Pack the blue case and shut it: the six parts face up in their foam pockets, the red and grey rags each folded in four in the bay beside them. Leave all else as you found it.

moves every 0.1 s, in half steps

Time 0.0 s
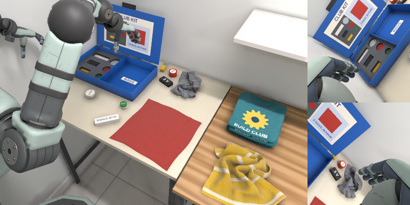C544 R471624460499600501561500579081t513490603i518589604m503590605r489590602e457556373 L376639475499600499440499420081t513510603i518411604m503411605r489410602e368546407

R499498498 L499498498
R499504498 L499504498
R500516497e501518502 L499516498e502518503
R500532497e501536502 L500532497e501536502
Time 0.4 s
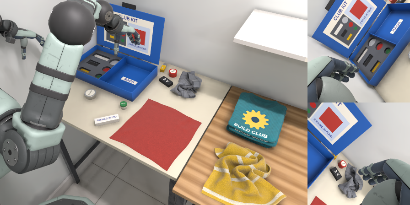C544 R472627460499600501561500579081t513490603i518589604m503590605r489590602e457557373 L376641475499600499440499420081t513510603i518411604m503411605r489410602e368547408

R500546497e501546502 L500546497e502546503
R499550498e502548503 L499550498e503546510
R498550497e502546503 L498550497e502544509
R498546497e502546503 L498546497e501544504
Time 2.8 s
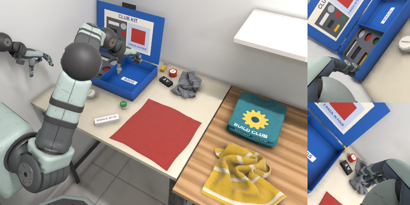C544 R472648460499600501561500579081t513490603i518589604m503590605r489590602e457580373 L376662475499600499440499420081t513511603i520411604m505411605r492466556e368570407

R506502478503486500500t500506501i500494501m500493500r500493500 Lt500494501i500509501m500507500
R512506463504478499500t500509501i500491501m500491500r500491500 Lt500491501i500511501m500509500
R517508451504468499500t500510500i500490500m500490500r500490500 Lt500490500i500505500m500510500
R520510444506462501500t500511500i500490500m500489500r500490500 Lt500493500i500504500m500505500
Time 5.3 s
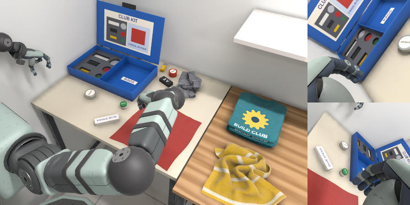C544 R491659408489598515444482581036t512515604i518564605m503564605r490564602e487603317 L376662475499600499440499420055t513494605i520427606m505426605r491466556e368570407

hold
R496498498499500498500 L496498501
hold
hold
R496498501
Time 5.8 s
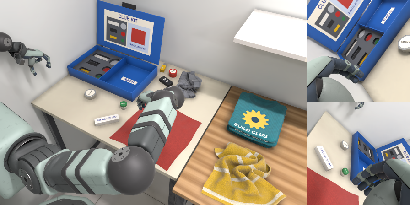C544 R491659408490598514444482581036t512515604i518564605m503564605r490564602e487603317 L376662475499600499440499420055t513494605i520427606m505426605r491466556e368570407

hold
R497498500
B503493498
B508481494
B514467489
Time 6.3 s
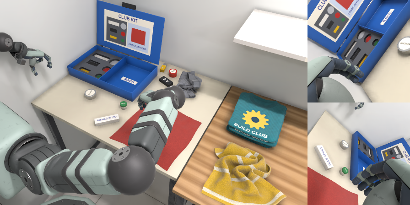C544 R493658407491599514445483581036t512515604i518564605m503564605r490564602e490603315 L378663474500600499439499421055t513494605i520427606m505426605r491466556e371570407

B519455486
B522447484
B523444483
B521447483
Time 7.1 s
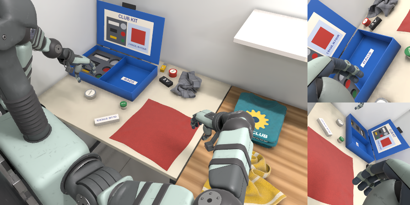C544 R536659385491598515451482586036t512515604i518564605m503564605r490564602e523603295 L427662462499600499433499426055t513494605i520427606m505426605r491466556e412570396

hold
hold
hold
hold
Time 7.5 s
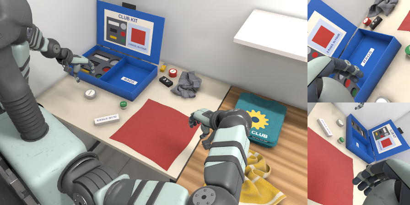C544 R534658386492599515451483586036t512515604i518564605m503564605r490564602e523603295 L425662462499600499433499426055t513494605i520427606m505426605r491466556e412570396

hold
hold
hold
hold
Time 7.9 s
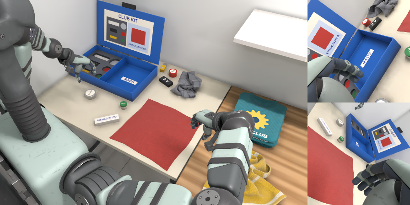C544 R535659385491598515451482586036t512515604i518564605m503564605r490564602e523603295 L426662462499600499433499426055t513494605i520427606m505426605r491466556e413570396

hold
hold
L497502500
L494508502497496502500e500500510
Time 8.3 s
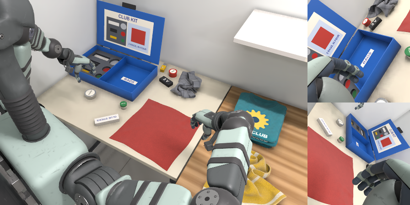C544 R535659385491598515451482586036t512515604i518564605m503564605r490564602e523603295 L426662462499600499433499426055t513494605i520427606m505426605r491466556e413570396

L489520506494492505500e499500518
L487532510492488509500e498502527
L484544512490484513500e497502535
L483550514488480514500e496502544
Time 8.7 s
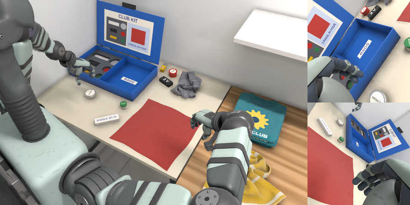C544 R535659386491598515451482586036t512515604i518564605m503564605r490564602e523603295 L424669464493600493439491421055t513494605i520427606m505426605r491466556e412570401

L481556515490476516500e495504552
L480556516491474517500e494508558
L481556518494472518500e493510562
L485554520498470517500e492516567
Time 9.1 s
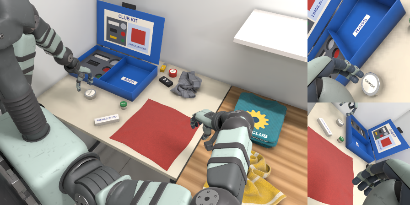C544 R535659386491598515451482586036t512515604i518564605m503564605r490564602e523603295 L420680467483597484457478412055t513494605i520427606m505426605r491466556e410571413

L490548520502470516500e490520569
L494540522506468513500e488522568
L499532524509468511500e486526567
L501524524513470507500e487528564
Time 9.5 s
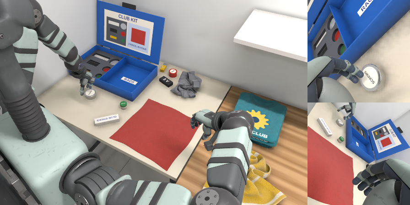C544 R535659386491598515451482586036t512515604i518564605m503564605r490564602e523603295 L419689471477596483480478405055t513494605i520427606m505426605r491466556e407575427

L504516525515470503500e487530561
L503508523516470500500e485530555
L503502523517472499500e485530550
L503496520517474499500e486530544
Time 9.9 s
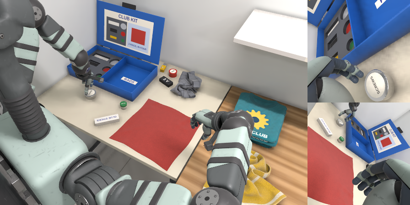C544 R535659386491598515451482586036t512515604i518564605m503564605r490564602e523603295 L420691477479597489500489401055t513494605i520427606m505426605r491466556e403581438

L502492519516478498500e488526537
L500490516513480497500e489522529
L499492511510484497500e492518522
L498494507506490498500e495514517
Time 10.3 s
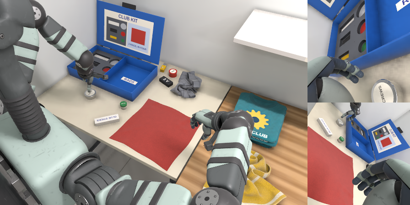C544 R535659386491598515451482586036t512515604i518564605m503564605r490564602e523603295 L421690480482598496515498401055t513494605i520427606m505426605r491466556e401586444

L498496504504496499500
hold
hold
hold
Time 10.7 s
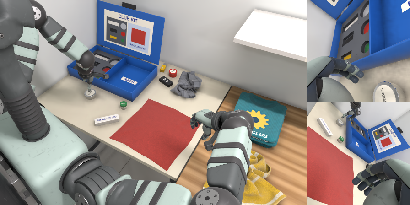C544 R535659386491598515451482586036t512515604i518564605m503564605r490564602e523603295 L421689481483598497517500401055t513494605i520427606m505426605r491466556e401586445

L493518498t500503500i500497500m500497500
L488538497500498500500t500507500i500494500m500494500
L488548497t500507500i500493500m500494500
L489548499m500496500
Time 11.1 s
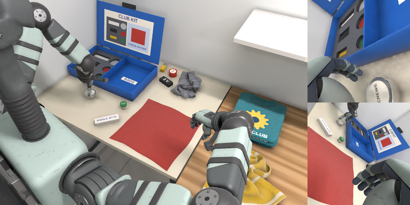C544 R535659386491598515451482586036t512515604i518564605m503564605r490564602e523603295 L420695481483598497518500402066t513500605i520421606m505421605r491466556e403590448

L494542499
L497532500
L499518498
hold
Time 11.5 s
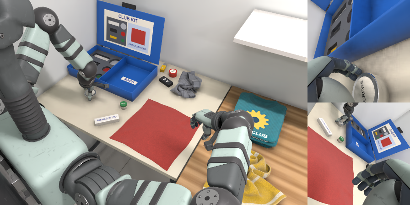C544 R535659386491598515451482586036t512515604i518564605m503564605r490564602e523603295 L419703481482598497518500402070t513502605i520419606m505420605r491466556e407595451

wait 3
Lt500499500m500502500
Lt500496500i500504500m500505500
Lt500492500i500507500m500508500
Lt500490500i500510500m500510500
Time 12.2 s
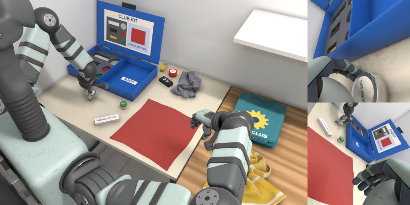C544 R535659386491598515451482586036t512515604i518564605m503564605r490564602e523603295 L419703480483598497518500402062t513498605i520423606m505424605r491466556e407595451

Lt500489500i500510500m500511500
Lt500490500i500510500m500505500
Lt500500499i500499500m500500499
Lt500494500i500500499m500502499r500500499
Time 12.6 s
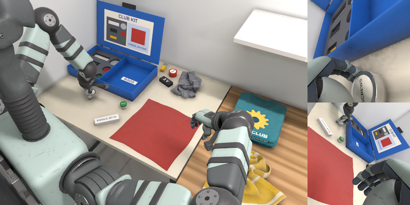C544 R535659386491598515451482586036t512515604i518564605m503564605r490564602e523603295 L419703480483598497518500402051t512493605i520430606m505431605r491466556e407595451

Lt501489499i500503499m500505499r500500497
Lt501487499i500505499m500506499
Lt501486499i499508500m500508499
Lm500509499r500500498
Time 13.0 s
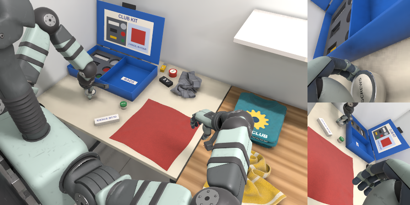C544 R535659386491598515451482586036t512515604i518564605m503564605r490564602e523603295 L419703480483598497518500402049t513492604i520429605m506431605r491466553e407595451

Lr500500498
Lr500500498
hold
L497494500500502500500m500507499r500500498
L497476500502508499500
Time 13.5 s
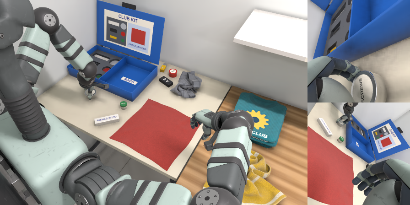C544 R535659386491598515451482586036t512515604i518564605m503564605r490564602e523603295 L419702481482598497517500401049t513492605i520430605m506432605r491466550e407595451

L499452498502518499500e458468485
L498428501503526498500r500499498e435454475
L502418509504532499500e420452469
L507426525504536499500e420466476
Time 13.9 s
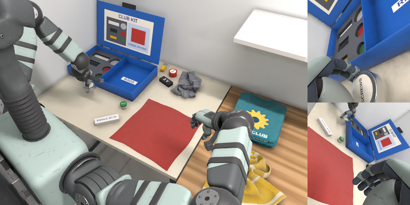C544 R535659386491598515451482586036t512515604i518564605m503564605r490564602e523603295 L420690481484599502500502400049t513492605i520430605m506432605r491465548e394586446

L513446543504536499500e427488491
L523470565506536498500r500499499
L529488579506536498500
L532494589506536498500
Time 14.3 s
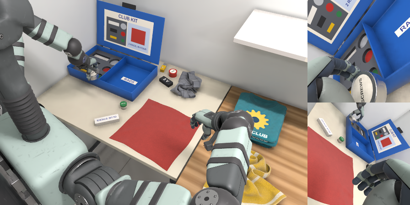C544 R535659386491598515451482586036t512515604i518564605m503564605r490564602e523603295 L425682494486599509474505403049t513492605i520430605m506432605r491464547e382587447

L532498592504536499500
L530498591504536499500
L530498591507536499500
L533498591507536499500
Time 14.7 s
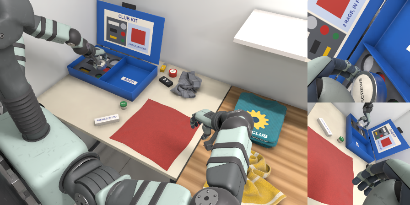C544 R535659386491598515451482586036t512515604i518564605m503564605r490564602e523603295 L432682513490598515451508413049t513492605i520430605m506432605r491464547e378594453

L533498591506536498500
L534500588506536498500
L531502585506536498500
L523516565504528499500
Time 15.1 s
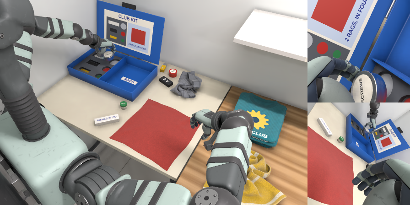C544 R535659386491598515451483586036t512515604i518564605m503564605r490564602e523603295 L439682532496598520430511429049t513492605i520430605m506432605r491464547e383603459

L516530546504520499500
L509540524
L503540508
L499524498
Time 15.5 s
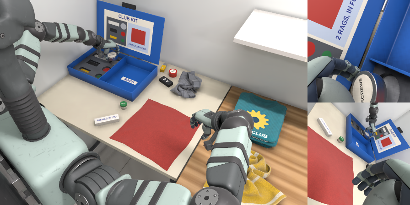C544 R535659386491598515451483586036t512515604i518564605m503564605r490564602e523603295 L442690539498598522424513436049t513492605i520430605m506432605r491464547e387611463

hold
hold
hold
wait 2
L500498497
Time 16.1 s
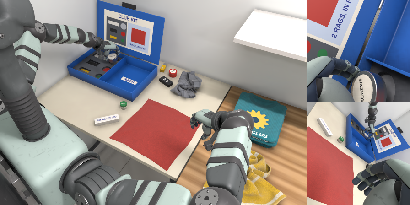C544 R535659386491598515451483586036t512515604i518564605m503564605r490564602e523603295 L442691539498598522424513436049t513492605i520430605m506432605r491464547e387612464

hold
hold
L500498497
hold
hold
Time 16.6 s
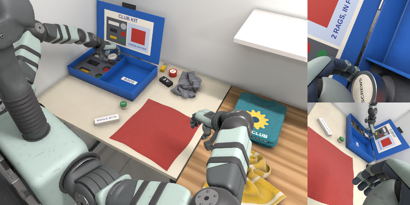C544 R535659386491598515451483586036t512515604i518564605m503564605r490564602e523603295 L442691539498598522424513436049t513492605i520430605m506432605r491464547e387612464

L505504496
L508512494
L506514495
L502512496
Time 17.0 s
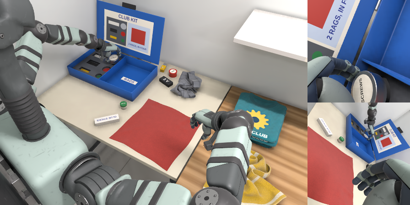C544 R535659386491598515451483586036t512515604i518564605m503564605r490564602e523603295 L444694538498598522424513436049t513492605i520430605m506432605r491464547e388613464

L496506495
L493502495
L493500495498500501500
L498502497495500504500
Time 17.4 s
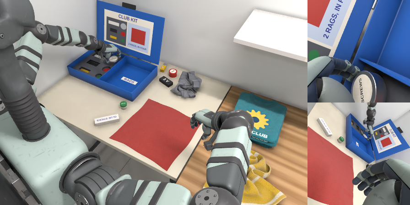C544 R535659386491598515451483586036t512515604i518564605m503564605r490564602e523603295 L443695538498598522424512436049t513492605i520430605m506432605r491464547e388613464

L500502500493500508500
L502504503492500509500
L502504503491500512500
L504504502491500512500
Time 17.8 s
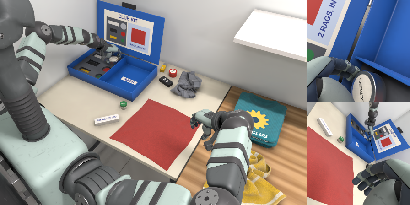C544 R535659386491598515451482586036t512515604i518564605m503564605r490564602e523603295 L443696538491598516424504435049t513492605i520430605m506432605r491464547e393614464

L503504500
L499504498498500501500
hold
hold
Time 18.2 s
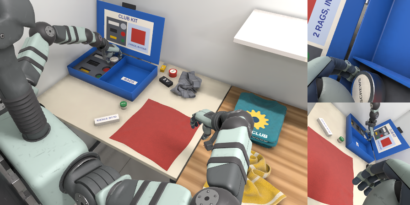C544 R535659386491598515451483586036t512515604i518564605m503564605r490564602e523603295 L444696538488598514424500435049t512492605i520430605m506432605r491464547e395615464

hold
L499502498
L499504498
L499506498
